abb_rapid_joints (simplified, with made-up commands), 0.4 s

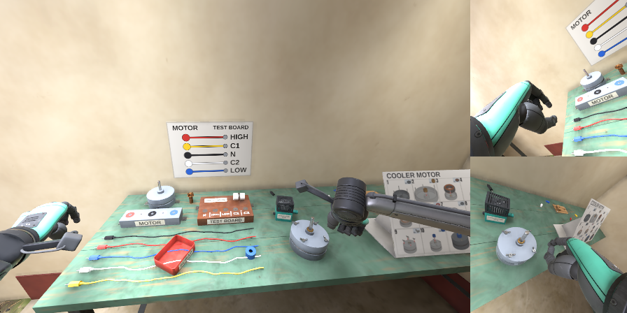R joints 103 71 -103 121 53 -91 101, 471 -329 977, 0 0 -100, 64 -77 0, 0, tips 32 77 95, 28 110 122, 5 40 64, -10 37 59, -22 38 55. L joints -4 49 13 130 12 -58 43, 516 378 1030, 55 14 -82, -79 -21 -57, 9, tips 15 -29 125, 15 -63 125, 6 -44 74, -10 -40 66, -21 -39 60. Torso joints 275. Base. Camera 136 -9 1367, 92 -9 -37, -9 -100 1
T_ROB_R: MoveAbsJ [103.1,71.4,-102.5,121.2,53.0,-90.9,101.2], v10, fine, tool0;
T_ROB_R: g_MoveTo 0.0;
T_ROB_R: Set_thumb [32.4,77.4,94.7];
T_ROB_R: Set_index [28.5,109.8,121.8];
T_ROB_R: Set_middle [5.1,39.9,64.3];
T_ROB_R: Set_ring [-9.7,37.4,59.1];
T_ROB_R: Set_little [-22.2,37.7,54.7];
T_ROB_L: MoveAbsJ [-4.0,49.4,12.8,130.3,12.2,-58.0,43.2], v10, fine, tool0;
T_ROB_L: g_MoveTo 9.2;
T_ROB_L: Set_thumb [14.9,-29.3,124.6];
T_ROB_L: Set_index [15.4,-63.5,125.4];
T_ROB_L: Set_middle [6.2,-43.6,74.5];
T_ROB_L: Set_ring [-9.5,-40.3,66.5];
T_ROB_L: Set_little [-21.3,-38.8,60.0];
Set_torso [274.5];
Set_base [0.0,0.0,0.0];

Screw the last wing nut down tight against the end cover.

T_ROB_R: g_MoveTo 62.6;
T_ROB_R: Set_thumb [17.1,-9.4,124.0];
T_ROB_R: Set_index [16.0,105.3,123.6];
T_ROB_R: Set_middle [6.4,42.9,73.0];
T_ROB_R: Set_ring [-9.7,39.4,64.1];
T_ROB_R: Set_little [-21.2,37.7,56.7];
T_ROB_L: g_MoveTo 9.4;
T_ROB_L: Set_thumb [14.9,-29.1,124.6];
T_ROB_L: Set_index [14.9,-63.4,125.5];
T_ROB_L: Set_middle [6.1,-43.4,73.6];
T_ROB_L: Set_ring [-9.5,-40.3,66.0];
T_ROB_L: Set_little [-21.1,-38.7,59.9];
